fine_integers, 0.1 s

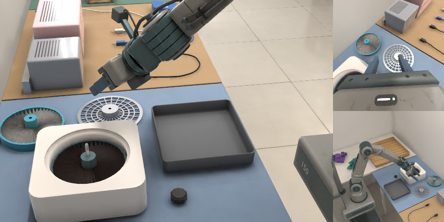R 594 -189 927, 49 -53 -69, -73 -68 0, 56. Camera 581 591 1392, -12 -81 -57, -99 15 0
59419,-18934,92725,24175,-10461,10293,5650

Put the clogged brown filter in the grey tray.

60180,-13368,93322,25148,-9144,10672,5650
